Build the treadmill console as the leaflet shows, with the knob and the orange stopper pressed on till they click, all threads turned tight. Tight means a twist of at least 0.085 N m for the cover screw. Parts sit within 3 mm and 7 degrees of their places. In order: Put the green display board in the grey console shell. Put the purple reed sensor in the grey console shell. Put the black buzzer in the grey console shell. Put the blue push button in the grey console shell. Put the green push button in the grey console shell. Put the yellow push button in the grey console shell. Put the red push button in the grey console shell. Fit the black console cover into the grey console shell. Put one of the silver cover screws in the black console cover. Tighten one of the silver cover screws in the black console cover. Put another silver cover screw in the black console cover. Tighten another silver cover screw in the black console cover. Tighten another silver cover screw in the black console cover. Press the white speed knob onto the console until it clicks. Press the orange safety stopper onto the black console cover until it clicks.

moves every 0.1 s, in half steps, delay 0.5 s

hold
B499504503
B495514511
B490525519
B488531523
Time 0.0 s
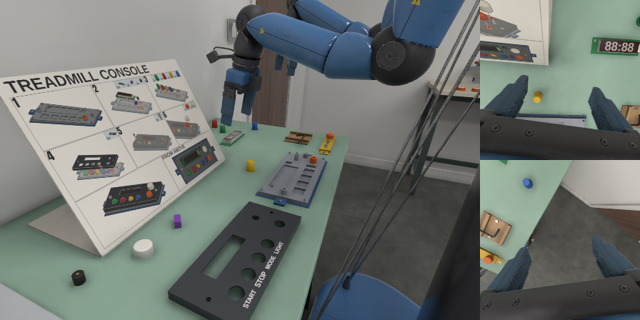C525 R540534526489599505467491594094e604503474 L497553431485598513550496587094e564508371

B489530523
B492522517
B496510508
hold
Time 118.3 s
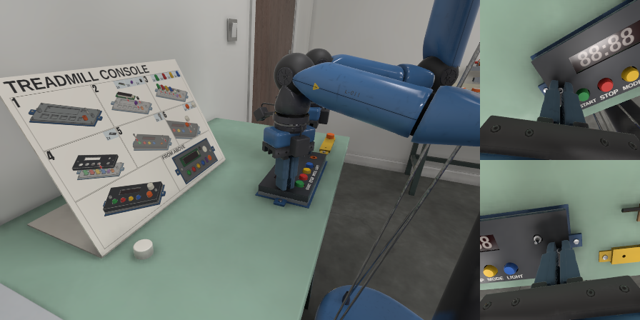C525 R547576431500600500552500585009e626523438 L524576381500600500596500527008e587522333

R501500502502602499500 L500500500500602500500
R501500502500602500500 L500500500500602500500
R501500502500604500500 L500500500500602500500
R501500502500604500500 L500500500500602500500
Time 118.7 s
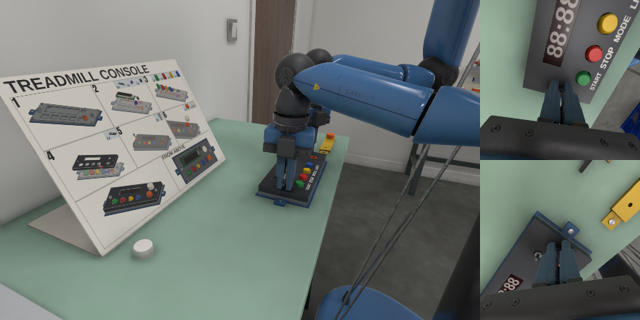C525 R547576431500600500597500524009e626523438 L524576381500600500588500452008e588522333

R501500502502602499500 L500500500500602500500
R501498502502602499500 L500500500500602500500
R501498502500602500500 L500500500500602500500
R501498502500602500500 L500500500501602502500
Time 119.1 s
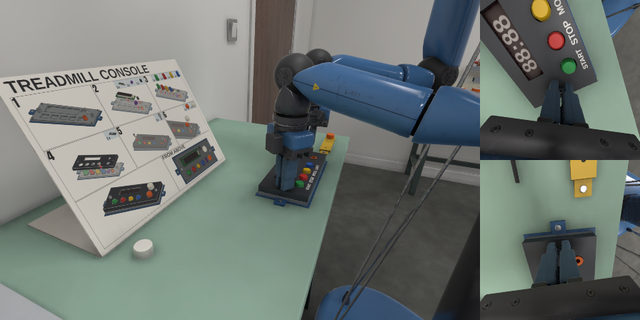C525 R547576431500600500586500449009e626523438 L524576381500600500529500404008e587522333

R501498502500602500500 L500500500501602502500
R501498502500602500500 L500500500500604500500
R501498502500604500500 L500500500498604501500
R500498500503604500500 L500500500498604501500
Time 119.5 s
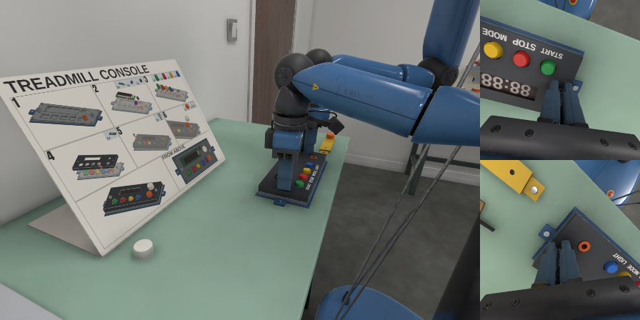C525 R547576431500600500516500401009e626523438 L524576381501600500445500416008e587522333

R501500502503602500500 L500500500500602500500
R501500502500602500500 L500500500500602500500
R501500502500604500500 L500500500500604500500
R501500502500604500500 L500500500500604500500
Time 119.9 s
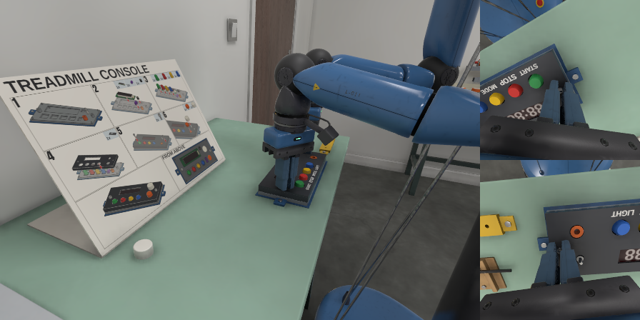C525 R547576431500600500443500418009e626523438 L524576381500600500402500478009e587522333

R501500502500604500500 L501500502500604500500
R501500502500598500500 L501500502500596500500
R500500500500560500500 L500500500500560500500
R500500500500522500500
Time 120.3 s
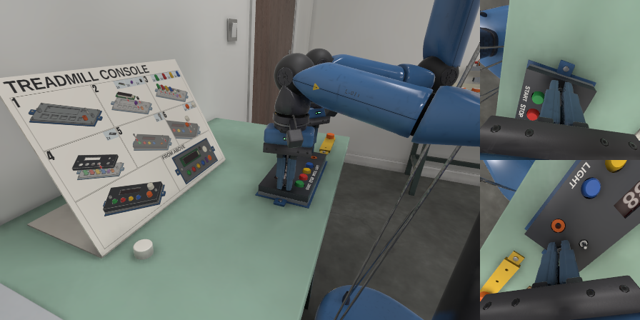C525 R547576431500600500402500481008e626523438 L524576381500600500415500553009e587522333

L500500500501504502500
hold
hold
hold
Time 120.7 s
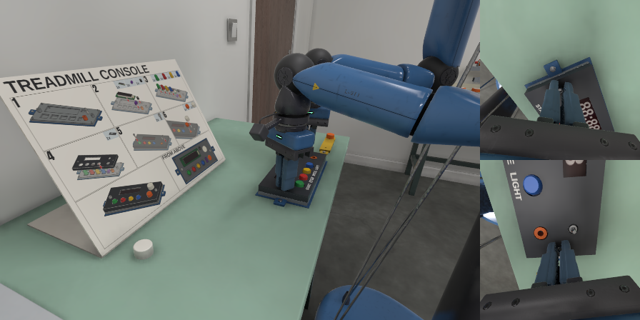C525 R547576431500600500409500542008e626523438 L524576381500600500461501592008e587522333

hold
R500502500
hold
hold
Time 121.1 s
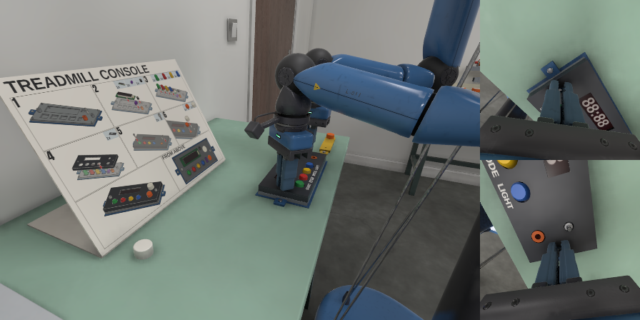C525 R547576431500600500411500546008e626523438 L524576381500600500465500594008e588522332

R500502500500520500500 L500502500500522500500
R500502500500538500500 L500502500500540500500
R500502500500530500500 L500502500499530498500
hold
L500500500500504500500
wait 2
R500502500500524500500 L500500500500522500500
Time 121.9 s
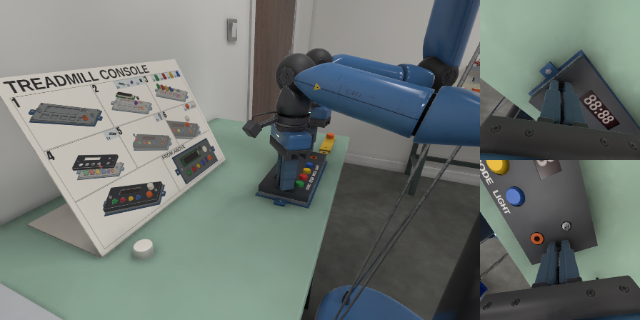C525 R547576431500600500420500559008e626523438 L524576381500600500481500598008e588522333

R500502500500542500500 L500500500500540500500
R500502500500532500500 L500500500500530500500
L500500500500512500500
hold
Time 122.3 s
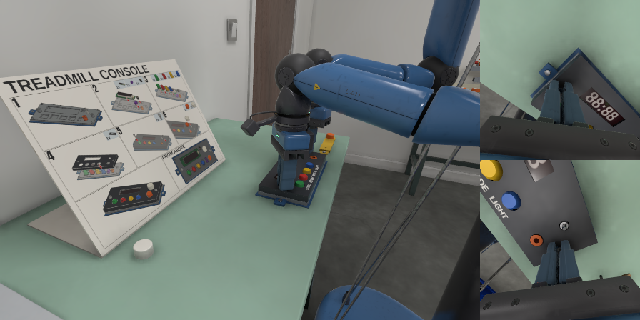C525 R547576431500600500421500561008e626523438 L524576381500600500484500599008e588522333

hold
R500502500500502500510 L500500500500500500510
R500502500500502500509 L500500500500500500508
hold
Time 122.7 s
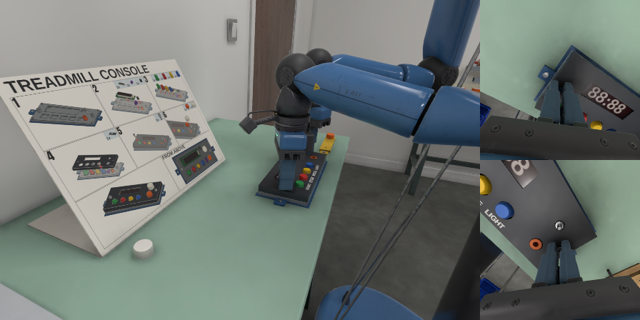C525 R547576431500600500435500576008e626523438 L524576381500600500503500600009e588522333

hold
hold
L500500500
R500488500 L500488500
R500466500 L500468500
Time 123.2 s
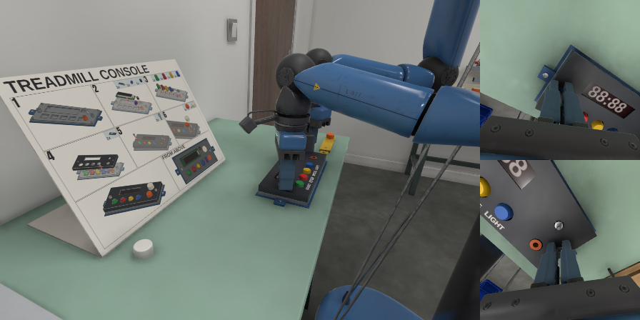C525 R547576431500600500435500576018e626523438 L524576381500600500503500600011e588522332

R509454513500496500500 L490454493
R524454534500488500500 L472448481500496500500
R541466557500482500527 L451456466500490500532
R555484574500478500500 L432474453500488500500
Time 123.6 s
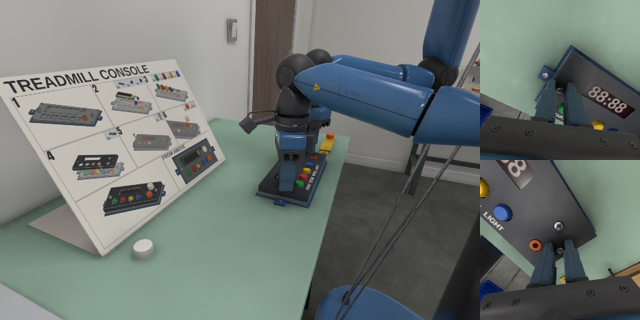C525 R547574431500600500435500576017e626523438 L524575381500600500503500600017e588522333

R562496584500474500500 L422488445499486498500
R562500588502472499500 L417496441499484498500
R561502589502472499500 L416500440498484501500
R562502588502474499500 L417502441498486501500
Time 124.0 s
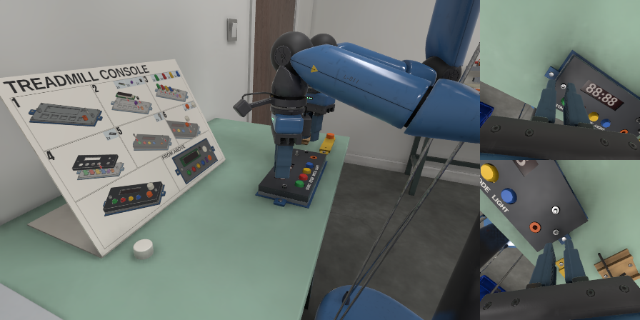C525 R552566438500600500429500571017e630523438 L518565377500600500500500600017e585523335

R558504582502476499500 L417500441498486501500
R549512569502478499500 L416500440498486501500
R534524547502484499500 L417500441500486500500
R517534524 L417500441500484500500
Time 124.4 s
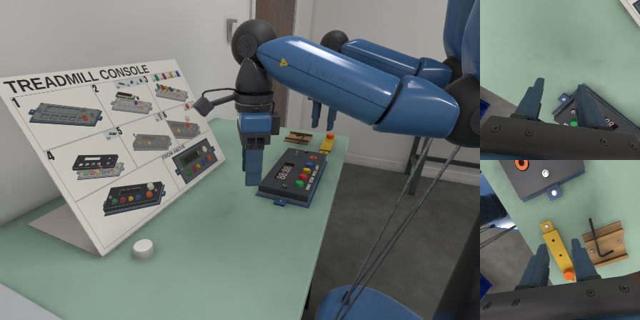C525 R565566457500600499417500555044e640521432 L501564365500600500489500599049e575523341

R504532509 L417500441498484501500
R501516502 L417500441500486503500
L429512448500488503500
L445530461498490501500
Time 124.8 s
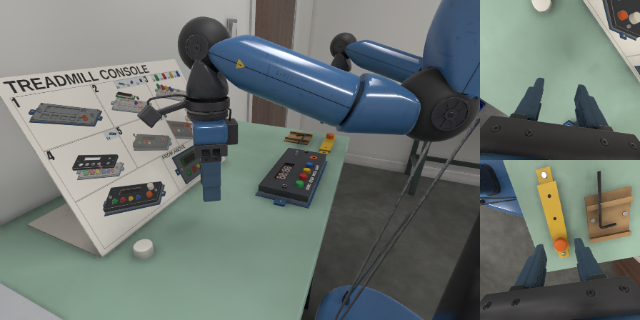C525 R576568472500600499409500542044e640520425 L482564352501600500478500598049e560521342

L465540475498492501500
L486542490
L497532500
L501514502
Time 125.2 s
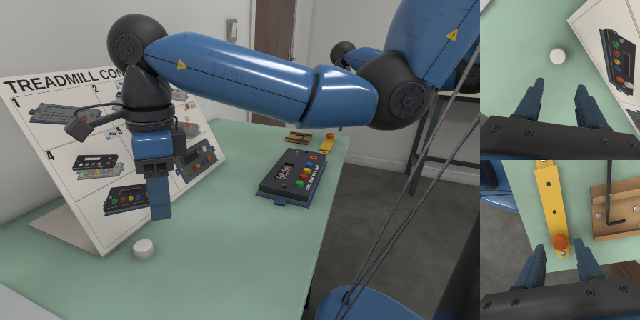C525 R576572473500600500409500541044e640520425 L465565339500600501467500595049e544516339

hold
R500500500
L500500500
R500508500 L502508503
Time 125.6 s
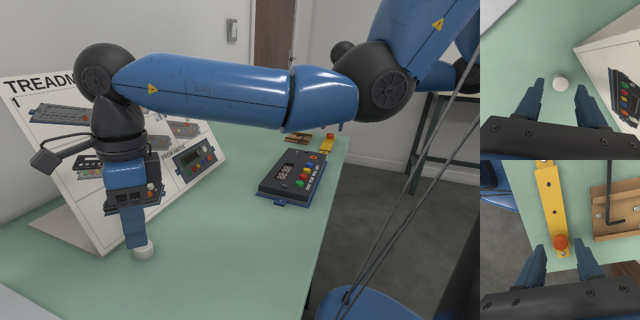C525 R576572473500600500409500541044e640520425 L460574336500600500464500593049e540514338

R498522501 L506522505
R498530501 L509532506
R500528500 L505536504
R502520499 L501530502
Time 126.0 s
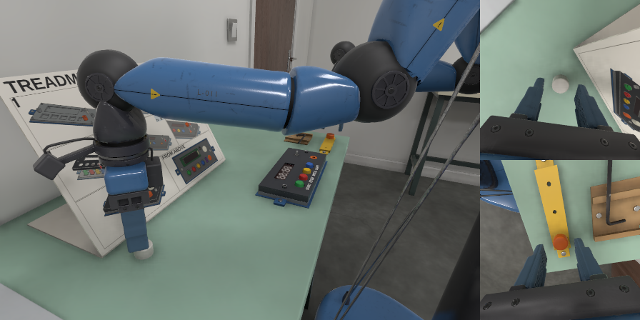C525 R576572473500600500409500541044e640520425 L460574336500600500464500593049e540514338

hold
R500502500
R500500500500500500473 L500498500500500500472
hold
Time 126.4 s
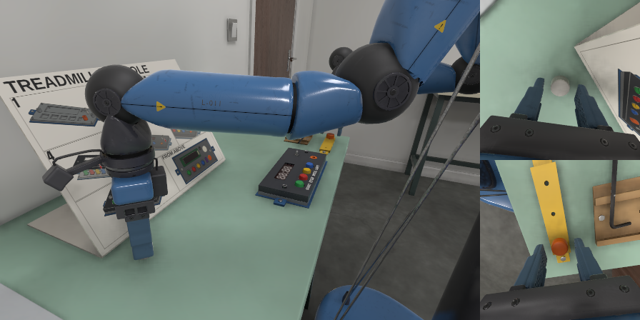C525 R576578473500600500409500541044e640520425 L461580337500600500464500593049e541515339

hold
hold
hold
hold
hold
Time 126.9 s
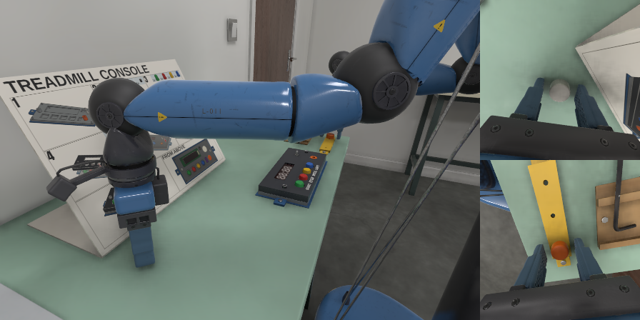C525 R576579473500600500409500541044e640520425 L461582337500600500464500593049e541515339

hold
hold
R500500500500500500490
hold
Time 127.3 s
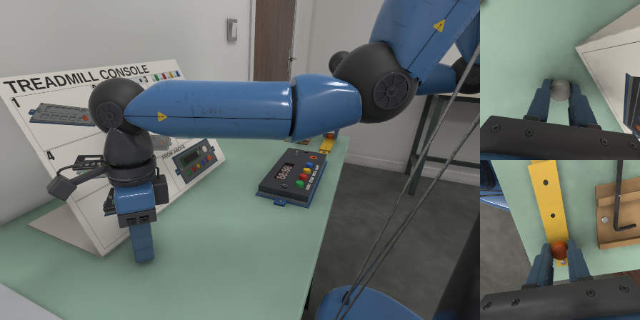C525 R576579473500600500409500541024e640520425 L461582337500600500464500593029e541515339

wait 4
R500478500
R498454497
R489438478
R479432456
R468446434
R458464420498500501500
R454480410
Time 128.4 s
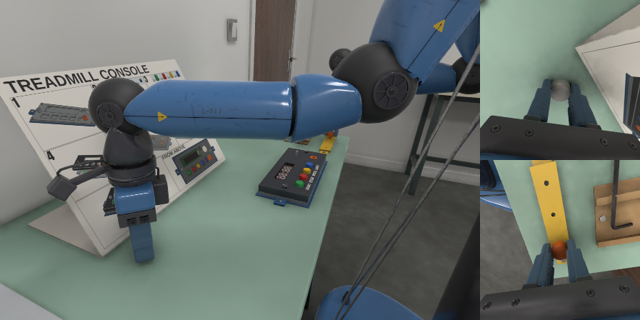C525 R576573472500600500409500541024e640520425 L461582337500600500464500593029e541515339

R451492407
R450498405
R450500405
R451502407
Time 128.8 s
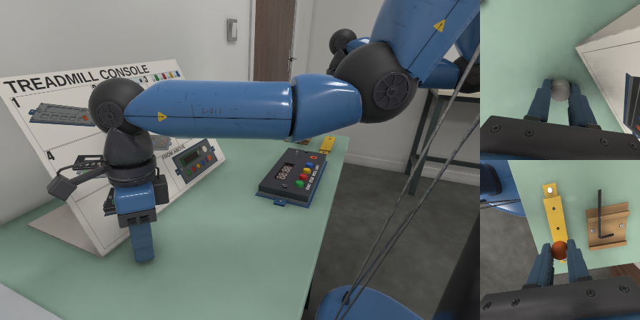C525 R569563459500600501409500541024e642521430 L461582337500600500464500593029e541515339

R455506412
R462524429
R472542451
R487546475
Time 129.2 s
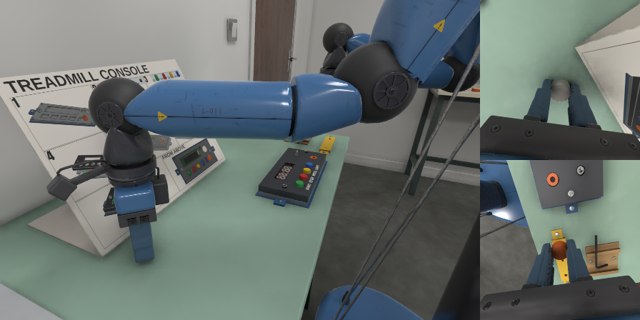C525 R557562437500600501409500541024e636522438 L461582337500600500464500593029e541515339

R497538492
R500522500
hold
hold
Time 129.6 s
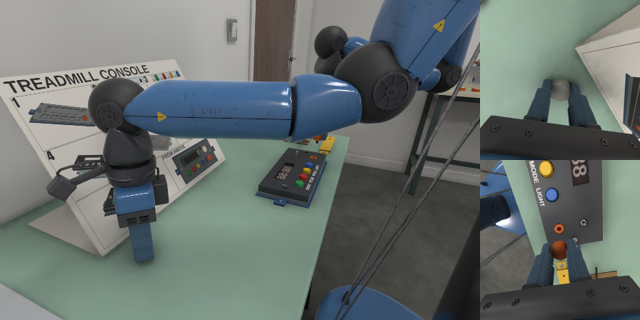C525 R551567424500600500409500541024e628523439 L461582337500600500464500593029e541515339

hold
R500504500
R502508499
R502510499
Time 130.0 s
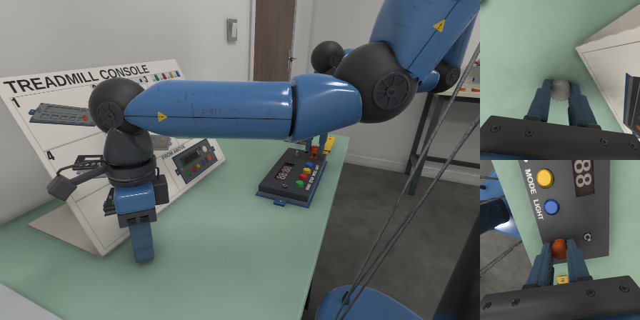C525 R550572423500600500409500541024e628523439 L461582337500600500464500593029e541515339

R500510500
R500510500
R500510500
hold
hold
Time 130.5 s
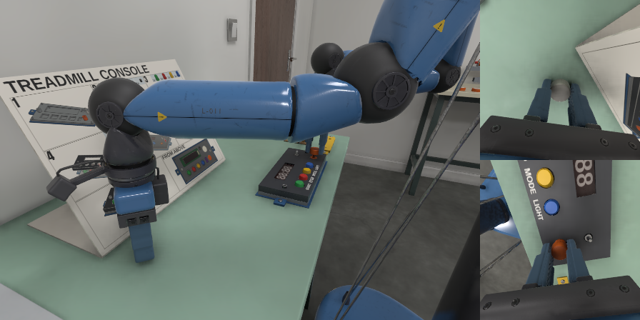C525 R550574423500600500409500541024e628523439 L461582337500600500464500593029e541515339

hold
R500504500
R500508500
R500512500
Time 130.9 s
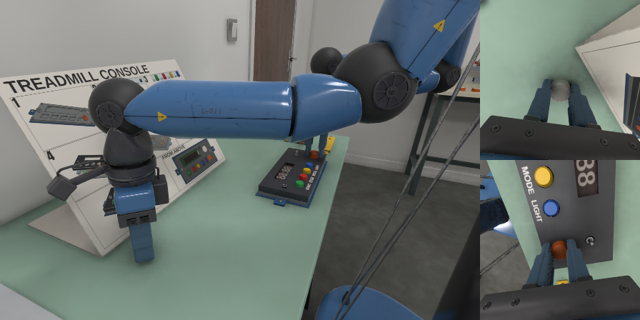C525 R550575423500600500409500541024e628523439 L461582337500600500464500593029e541515339

R500520500
R500526500
R502530499 L497502500
R502532499
hold
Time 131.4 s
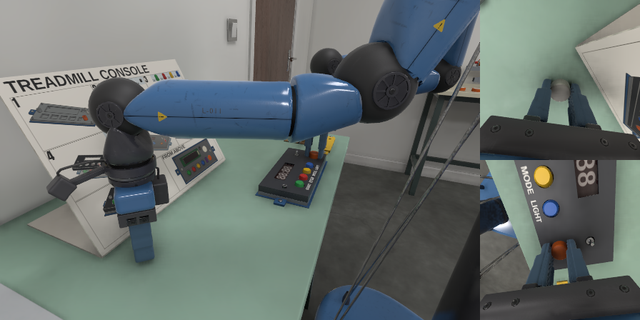C525 R550576423500600500409500541024e628523439 L462582337500600500464500593029e541515339

hold
R502516499
R500504500
R500500500
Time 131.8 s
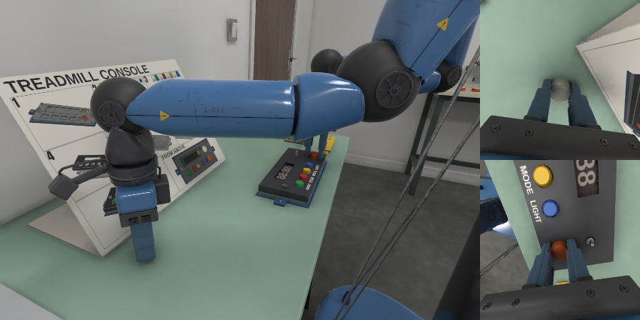C525 R550576423499600500409499541024e628523439 L462582337500600500464500593029e541514339

R500496500
hold
hold
R500496500502500499511 L503476500
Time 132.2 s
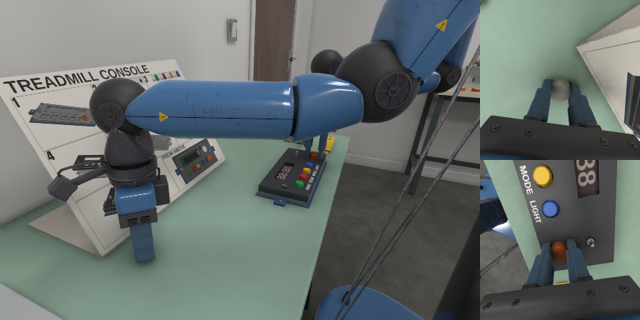C525 R550576423500600500409500541024e628523439 L461582337500600500464500593029e541515339

L505452504
L517434520
L535430539
L550442557
R502496499 L563462571
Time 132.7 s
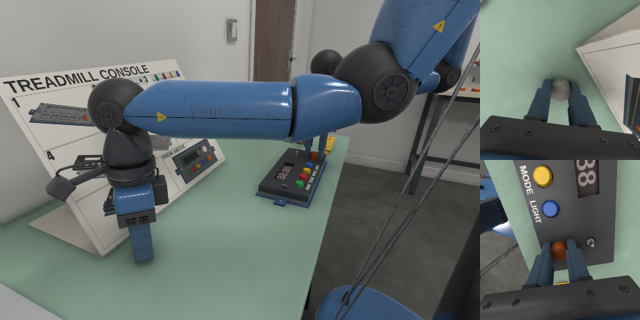C525 R550576423500600500409500541024e628523439 L461582337500600500464500593029e541515339

R502482499 L568478579
R503466500498500501500 L571490582
R516460506497500507500 L572498584
R533460508496500515500 L571500582
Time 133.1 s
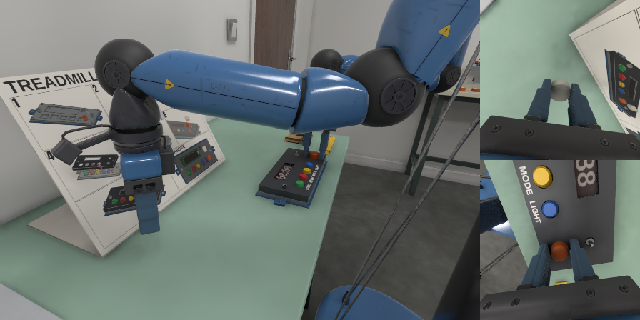C525 R550576423500600501409500541035e628523439 L466567343499600500464500593029e548517341

R551466513495500523500 L572500581
R560474516496500530500 L573500583
R564478518495500531500 L573500583
R562478518495500531500 L571500582
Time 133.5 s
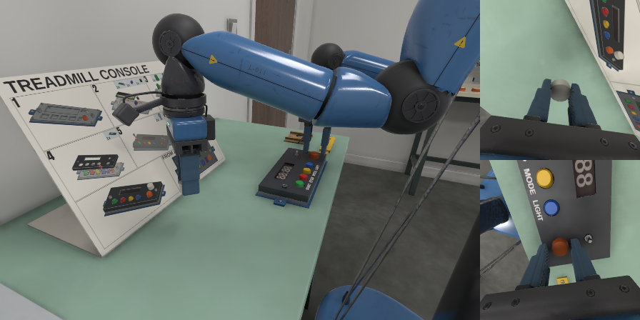C525 R550571423499600500409499541035e630523439 L481563360500600499464500593029e560521344

R549486514494500526500 L571502582
R534496510497500520500 L568500582
R519510506498500511500 L568502582
R508522501 L569502583
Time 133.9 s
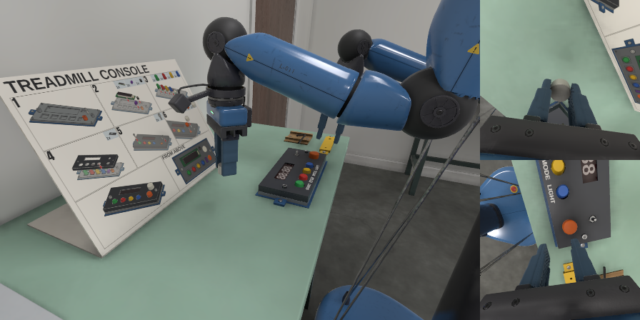C525 R562564426480598497410483541035e654517444 L497563378500600499464501593029e568522345

R503518500 L569502583
R500506500 L571500582
L571500582
L567502580
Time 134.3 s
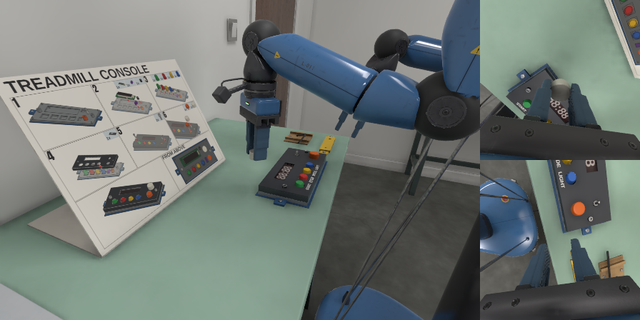C525 R572562429463593493415469542035e672508447 L514563398499600499464501593029e572522346

L555518567
L540532550
L521538527
L507536510
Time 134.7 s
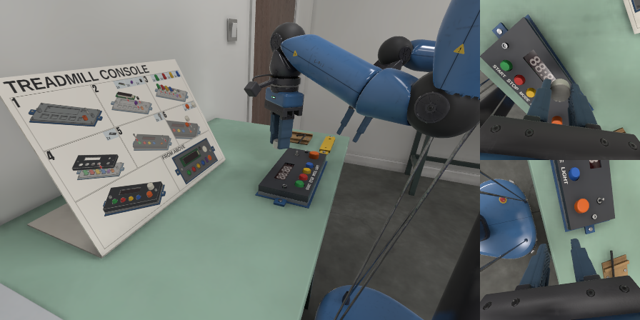C525 R572564429463593493415469542035e673508447 L528563413499600499464501593029e572522350

L501522502
hold
hold
L500500500
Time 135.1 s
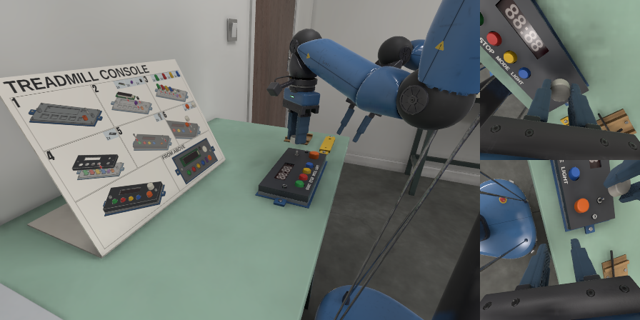C525 R572564429463593493415469542035e673508447 L539569427500600499464501593029e572521355

hold
L500504500
L502508499
L502508499
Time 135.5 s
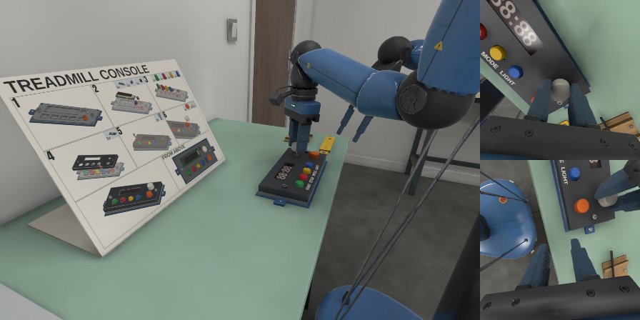C525 R572564429463593493415469542035e673508446 L539572427500600500464500593029e572521355

L500508500
L499510498
L499508498
L500504500
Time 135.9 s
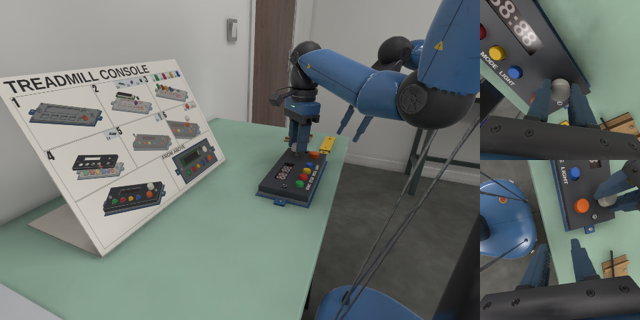C525 R572564429463593493415469542035e673508446 L539573427500600500464500593029e572521354

L500502500
hold
hold
L500504500
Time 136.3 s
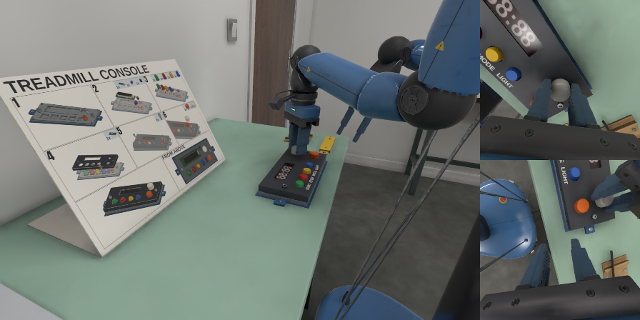C525 R572564429463593493415469542035e673508446 L539574427500600500464500593029e572521354

L500508500
L500514500
L499520498
L499528498
L499532498
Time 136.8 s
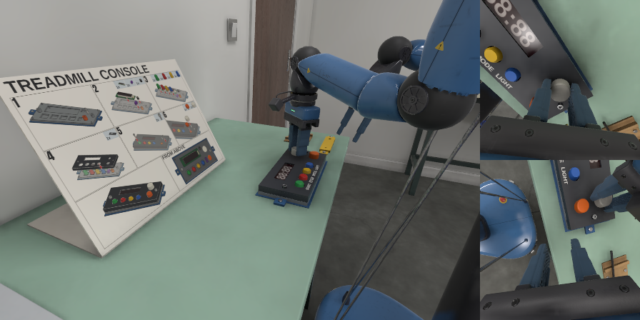C525 R572564429463593493415469542035e673508446 L539575427500600500464500593029e572521354

L499532498
L499528498
hold
hold
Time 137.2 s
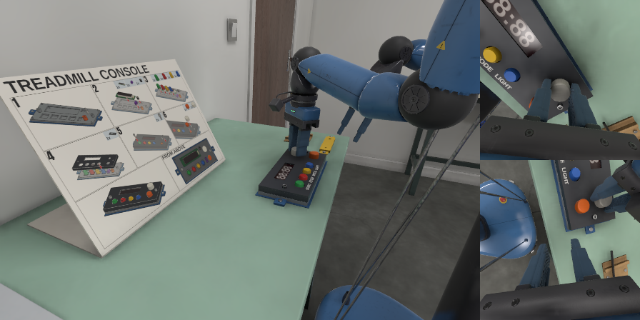C525 R572564428463593493415469542035e673507446 L539575427499600500464499593029e572521354

L499514498
L499506498
L499500498
L500498500
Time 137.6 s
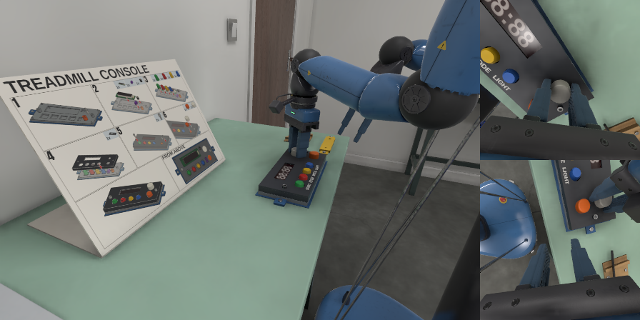C525 R572564428463593493415469542035e673508446 L539576427500600500464500593029e572521354

L500496500
hold
hold
R509492516503500500535 L500496500500500500510
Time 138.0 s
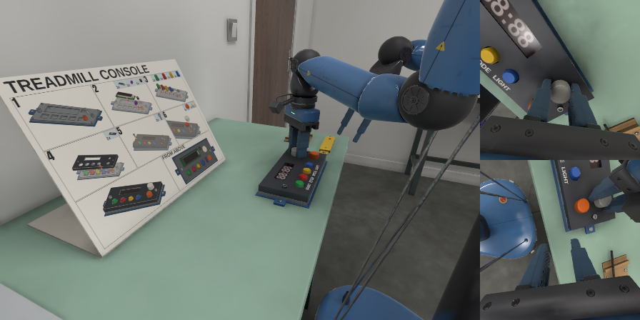C525 R572564429463593493415469542035e673508447 L539576427500600500464500593029e572522354

R516484533507500500500
R519484541510502500500
R518490539508502501500
R512506524506502501500
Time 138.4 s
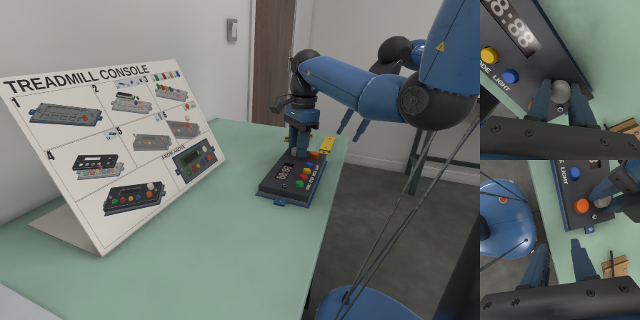C525 R572564429463593493415469542035e673508447 L539576427500600500464500593029e572522354

R504522509 L499496498
R501518504 L499478498
R500506503 L503458493
L514452471506500498500
